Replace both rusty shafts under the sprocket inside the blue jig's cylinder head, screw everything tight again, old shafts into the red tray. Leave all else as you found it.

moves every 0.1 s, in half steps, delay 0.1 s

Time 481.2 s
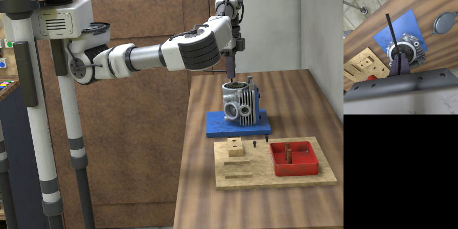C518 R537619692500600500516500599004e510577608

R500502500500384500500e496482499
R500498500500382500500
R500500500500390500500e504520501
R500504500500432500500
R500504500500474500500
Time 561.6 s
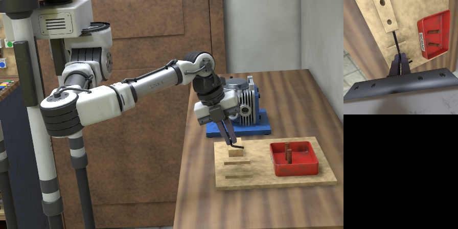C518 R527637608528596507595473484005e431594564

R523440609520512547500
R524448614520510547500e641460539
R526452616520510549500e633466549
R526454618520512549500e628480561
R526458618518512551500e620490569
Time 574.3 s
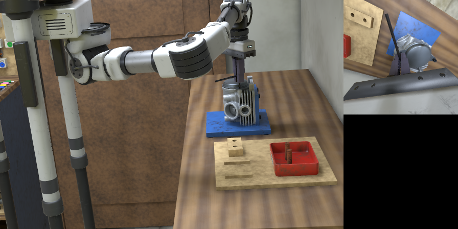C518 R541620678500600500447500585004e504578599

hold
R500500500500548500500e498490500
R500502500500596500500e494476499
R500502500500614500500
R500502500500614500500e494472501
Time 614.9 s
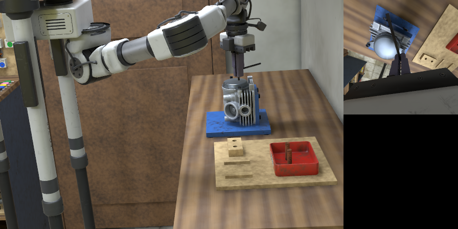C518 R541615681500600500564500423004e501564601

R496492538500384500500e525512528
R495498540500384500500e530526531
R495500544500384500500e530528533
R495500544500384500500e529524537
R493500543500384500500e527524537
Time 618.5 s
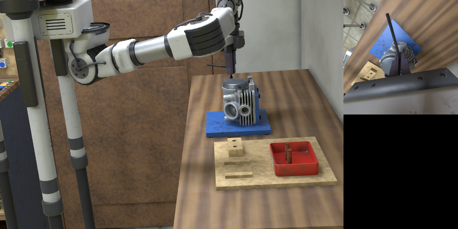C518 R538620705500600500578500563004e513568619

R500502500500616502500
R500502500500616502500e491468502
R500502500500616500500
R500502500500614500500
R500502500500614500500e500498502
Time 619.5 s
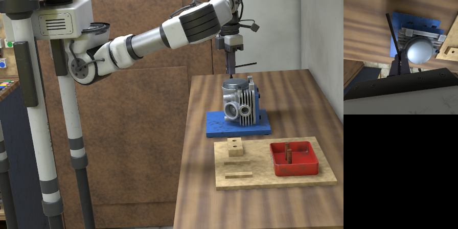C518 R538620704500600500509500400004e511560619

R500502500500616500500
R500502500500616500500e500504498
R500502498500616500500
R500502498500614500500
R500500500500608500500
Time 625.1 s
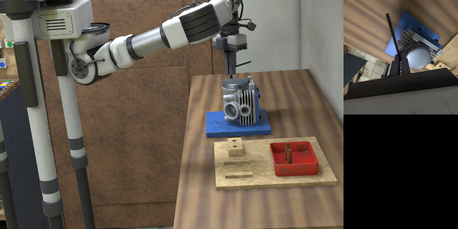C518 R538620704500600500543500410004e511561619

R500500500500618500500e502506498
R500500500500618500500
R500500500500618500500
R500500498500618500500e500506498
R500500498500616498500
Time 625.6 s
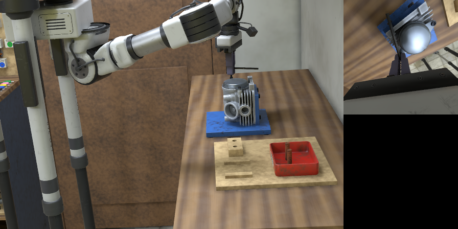C518 R538620704499600500439500421004e511561619

R500500500500608500500
R500494500500568500500
R500488500500518500500
R500490500500456500500e502504500
R500496500500408500500e508520500
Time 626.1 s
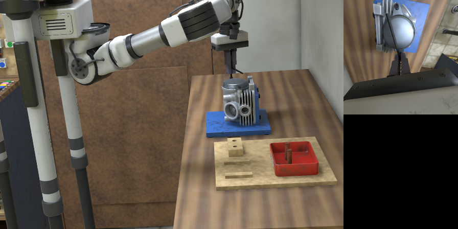C518 R538618704500600500406500466004e511559619

R500500500500386500500
R500502500500382500500e511534498
R500500500500382500500e506518501
R500500500500384500500e504512501
R500500500500384500500
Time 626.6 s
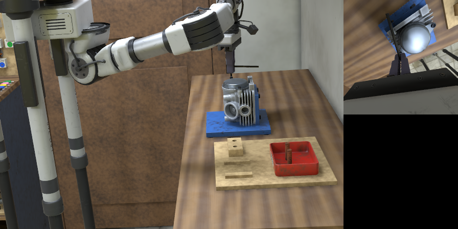C518 R538618704499600500483500401004e513566619

R500500500500382500500e506526499
R500500500500382500500
R500500500500382500500e506522501
R500500500500382498500
R500500500500384498500
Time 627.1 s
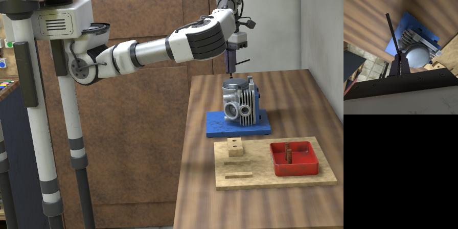C518 R538618704499600500580501440004e515573619

R500500500500384500500e505522503
R500500500498382500500e500498500
R500500500500382500500e497486497
R500500500500382500500e500500500
R500500500500382500500e503514503
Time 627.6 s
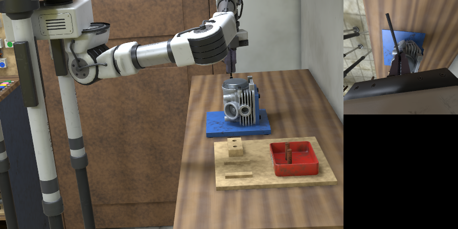C518 R538618704500600500590500544004e515575619

R500500502500382500500e498492500
R500500502500382500500e497486497
R500500500500382500500
R500500500500382500500e504518501
R502500500500382500500e498490500
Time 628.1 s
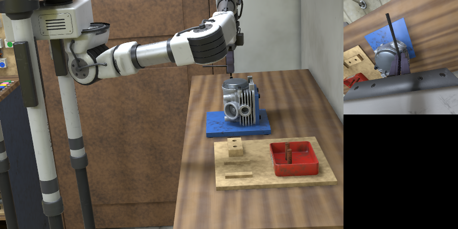C518 R538618705500600500512500599004e516575620

R500500500500382500500e497486497
R498500500500392500500
R500502500500432500500e502510500
R502504500500474500500
R500506500
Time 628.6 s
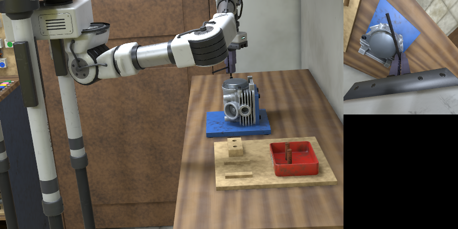C518 R538619705500600500425500566004e516576620

R498510500
hold
hold
hold
R500502500500550500500e498490500
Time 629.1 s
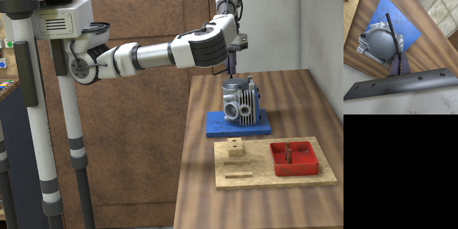C518 R538620705500600500425500566004e516576620

R500502500500598500500
R500502500500616500500e495478497
R500502500500618502500
R500502500500618500500e494474499
R500502500500616500500
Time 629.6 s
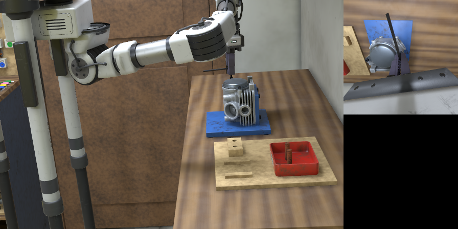C518 R538620705500600500506500600004e514571619

R500502500500616500500e492470498
R500502500500618500500
R500502500500618500500e490470498
R500502500500618500500
R500502500500618500500e489466502
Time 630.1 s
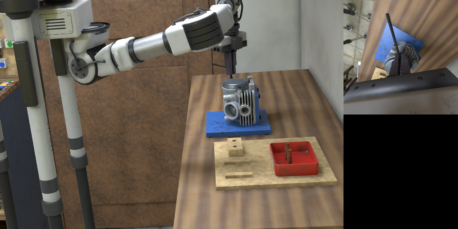C518 R538620704500600500591500541004e512563619

R500502500500618500500e494482501
R500502500500618500500e500500500
R500502500500618500500
R500500500502618500500e500504498
R500500500502618500500
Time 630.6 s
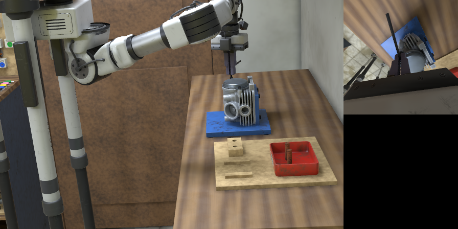C518 R538620704500600500584500445004e511560620

R500500500500618500500e502508498
R500500500500618500500
R500500500500618500500
R500500500500616500500e502506498
R500500500500616500500
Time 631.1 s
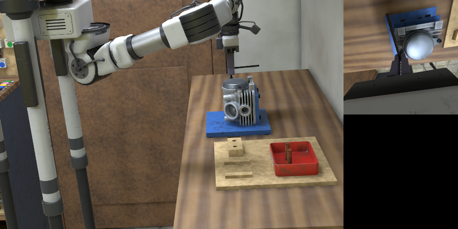C518 R538620704500600500478500402004e511561619

R500500500500618500500e500504498
R500500500500618500500e500502500
R500500500500610500500
R500494500500568500500
R500488500500516500500
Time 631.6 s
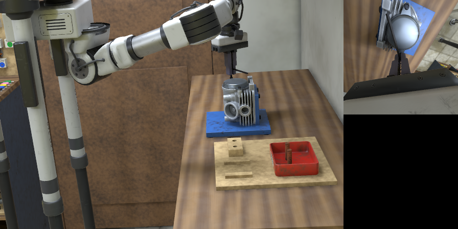C518 R538620704500600500405500469004e511560619

R500490500500456500500
R500496500500408500500e507522497
R500500500500386500500
R500500500500384500500e509530498
R500502500500384500500e504514499
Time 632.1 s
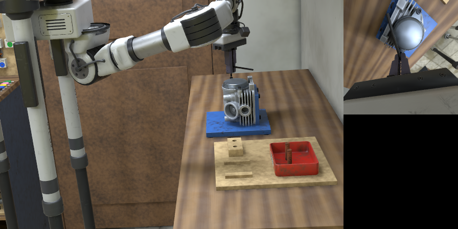C518 R538618705500600500443500418004e513566619

R500500500500382500500
R498500500500382500500e506520501
R500500498500382500500
R500500498500382500500e506524501
R500500500500384500500
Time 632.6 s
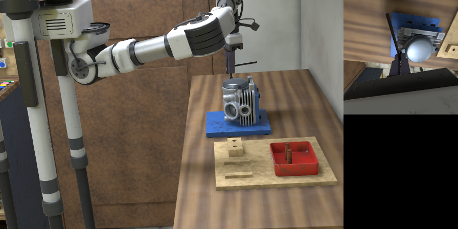C518 R538618704499600500547501412004e514571619

R500500500498384500500e506522501
R500500500500382500500
R500500502500382500500e504518501
R502502502500382498500e498490500
R500500500500382500500e497486497
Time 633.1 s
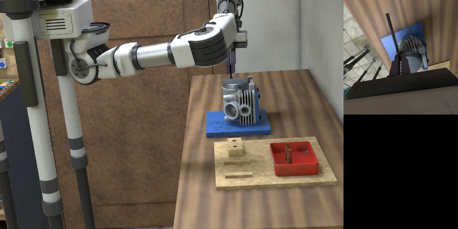C518 R538619704499600500600501491004e516576620

R500498500500382500500
R500500500500382500500e502510500
R500502500500382500500e497486497
R500500500500382500500e498490500
R500498500500382500500
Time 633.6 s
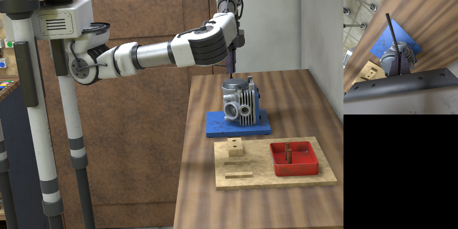C518 R538619705500600500543500590004e515574620

R500500500500384500500e503514503
R500502502500384500500e497486497
R500500502500382500500e497490495
R500498500500390500500e502504502
R500502500500430500500
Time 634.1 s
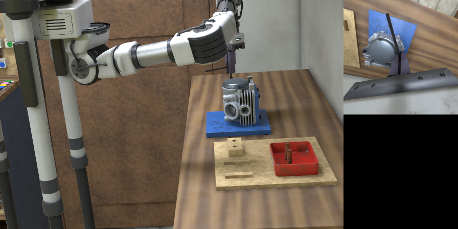C518 R538619705500600500449500586004e515575620

R500506500
R500508500
R500508500
R500506500
hold
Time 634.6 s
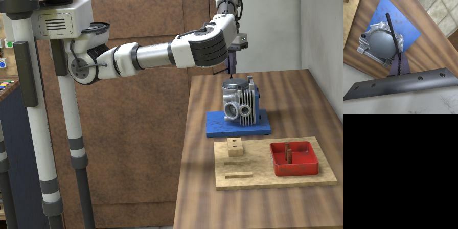C518 R538620705500600500425500566004e516577620

hold
R500500500500548500500
R500500500502596500500e496482499
R500502500502616500500
R500502500500618500500e494474499
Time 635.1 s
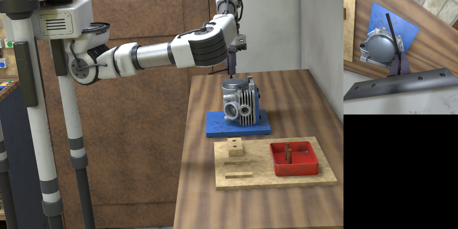C518 R538620705500600500462500593004e515574619

R500502500500618502500
R500502500500618502500e495474503
R500502500500616500500
R500502500500616500500e492470500
R500502500500618500500
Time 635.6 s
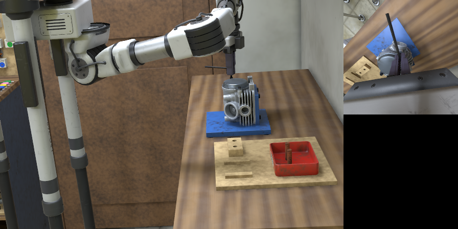C518 R538620705500600500557500582004e514569619

R500502500500618500500e491468502
R500502500500618500500
R500502500500618500500
R500502500500618502500e500496502
R500502500500616502500
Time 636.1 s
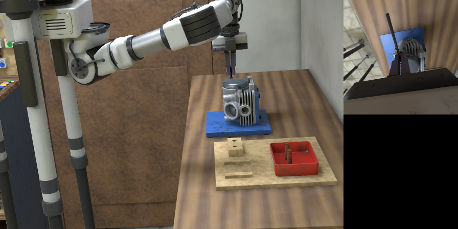C518 R538620704500600500599500486004e512561619

R498502500500616500500e500504498
R498502500500618500500
R500500500500618500500
R500500500500618500500e502508498
R500500500500618500500
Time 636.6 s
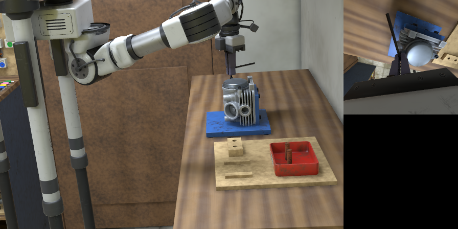C518 R538620704500600500522500403004e511561619

R500500500500618500500e500504498
R500500500500618500500e500502498
R500500500500616500500
R500500500500616500500e500502498
R500500500500610500500
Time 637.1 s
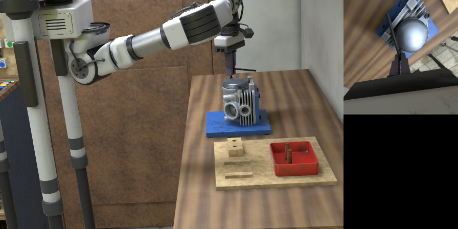C518 R538620704500600500431500428004e511560619

R500494500500570500500
R500488500500516500500
R500490500500454498500
R500496500500408500500
R500502500500386500500e510532500
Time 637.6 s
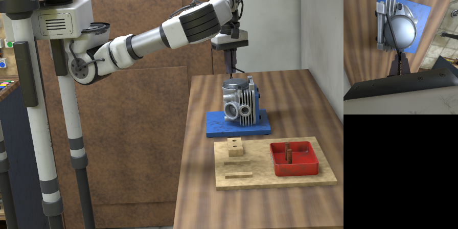C518 R538619705500600500409500458004e512561619

R500500500500382500500e506520499
R498500500500384500500e504512501
R498500500500384500500
R500500500500382500500e507524504
R502500500500382500500
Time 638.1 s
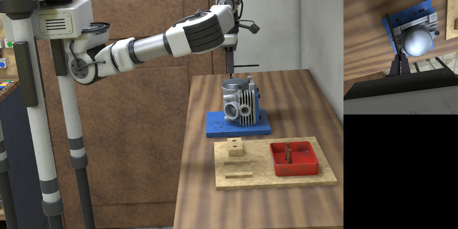C518 R538619705500600500505500400004e514569619

R500500500500382500500e506524501
R500500500500382500500
R500500498498382498500e505520503
R500500500500384500500
R500500500500382500500e502504502
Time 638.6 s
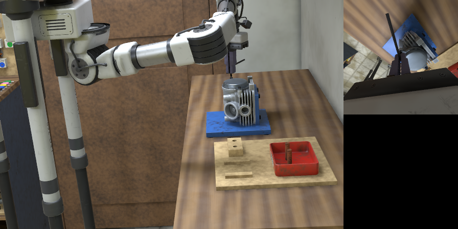C518 R538619704500600500592500460004e516576620

R500502502500382500500e497486497
R500500500500382500500e500494502
R500498500500382500500
R502500500500382500500e500504498
R500502500500382500500e497484497
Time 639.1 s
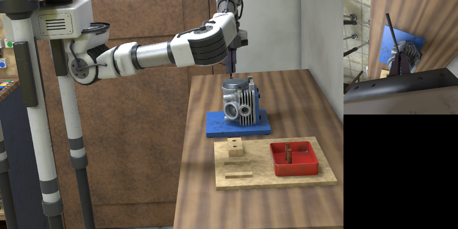C518 R538619705500600500584500555004e516576620

R500500500500384500500e498494498
R500500500500384500500
R500500502500382500500e500506498
R500500502500382500500e497486497
R500498500500382500500e498496498
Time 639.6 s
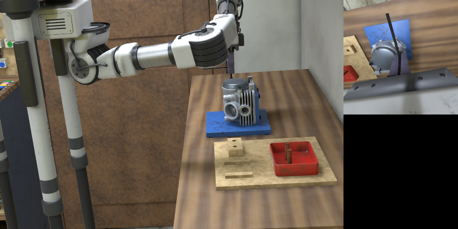C518 R538619705500600500489500599004e516576620

R500500500500390500500e502512500
R500502500500432500500
R500504500500476500500
R500506500
R500510500
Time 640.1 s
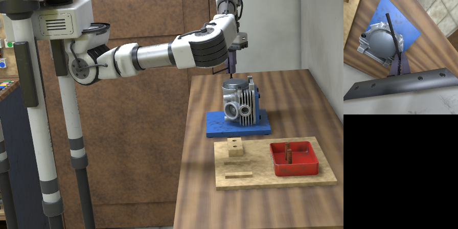C518 R538619705500600500425500566004e516577620

R500508500500500500500
hold
hold
R500500500500548500500e498488500
R500502500502598500500
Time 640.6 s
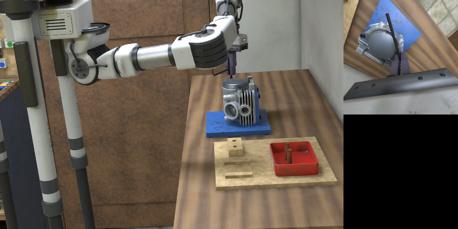C518 R538620705500600500427500569004e516577620

R500502500502616500500e495478497
R500502500500616502500
R500502500500618502500e496476501
R500502500500618500500
R500502500500618500500e492470498
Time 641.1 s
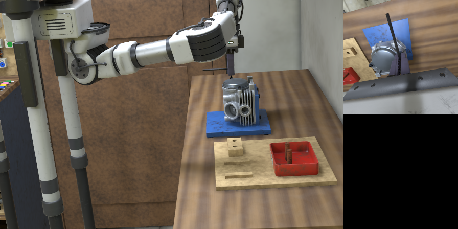C518 R538620705500600500516500599004e515572619

R500502500500616500500
R500502500500616500500e492470500
R500502500500618500500
R500502500500618502500e491470502
R500502500500618502500
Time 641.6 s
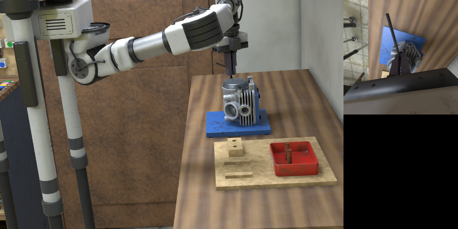C518 R538620704500600500595500531004e513565619

R500502500500618500500e498490502
R498502500500618500500
R498502500500618500500
R500502500500618500500e502508498
R500502500500616500500
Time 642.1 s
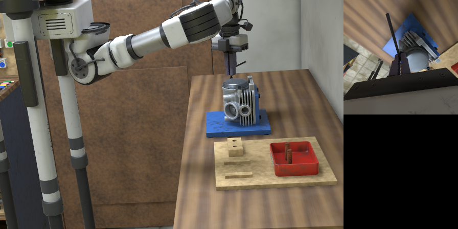C518 R538620704500600500570500429004e511560619

R500502500500616500500e502506500
R500500500500618500500
R500500500500618500500
R500500500500618500500e502508498
R500500500500618500500
